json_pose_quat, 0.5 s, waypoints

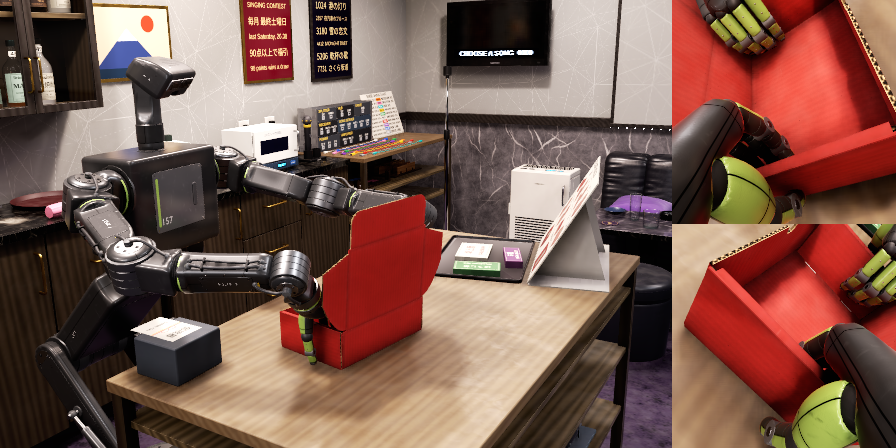R 583 -155 18, 0 0 -100, 1 100 0, 26, tips 15 26 125, 21 68 126, 4 67 125, -13 68 121, -28 70 109. L 625 83 31, 1 0 -100, -4 100 0, 22, tips 15 -30 123, 21 -65 124, 5 -70 124, -12 -73 121, -28 -72 109. Base. Camera 1269 -1194 592, -51 82 -25, 85 52 -3
{"right": {"position": [0.583, -0.155, 0.018], "rotation": [0.001, -0.003, -1.000, 0.001], "gripper": 0.026, "thumb": [0.015, 0.026, 0.125], "index": [0.021, 0.068, 0.126], "middle": [0.004, 0.067, 0.125], "ring": [-0.013, 0.068, 0.121], "little": [-0.028, 0.070, 0.109]}, "left": {"position": [0.625, 0.083, 0.031], "rotation": [0.006, -0.019, 1.000, -0.002], "gripper": 0.022, "thumb": [0.015, -0.030, 0.123], "index": [0.021, -0.065, 0.124], "middle": [0.005, -0.070, 0.124], "ring": [-0.012, -0.073, 0.121], "little": [-0.028, -0.072, 0.109]}, "base": [0.000, 0.000, 0.000]}

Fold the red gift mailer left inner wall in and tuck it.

{"right": {"position": [0.583, -0.154, 0.015], "rotation": [0.000, -0.024, -1.000, 0.005], "gripper": 0.017, "thumb": [0.016, 0.037, 0.122], "index": [0.021, 0.064, 0.124], "middle": [0.004, 0.064, 0.124], "ring": [-0.013, 0.065, 0.121], "little": [-0.028, 0.067, 0.109]}, "left": {"position": [0.626, 0.086, 0.029], "rotation": [0.002, -0.025, 1.000, 0.001], "gripper": 0.007, "thumb": [0.019, -0.061, 0.110], "index": [0.020, -0.050, 0.120], "middle": [0.004, -0.059, 0.121], "ring": [-0.012, -0.068, 0.120], "little": [-0.028, -0.068, 0.109]}}
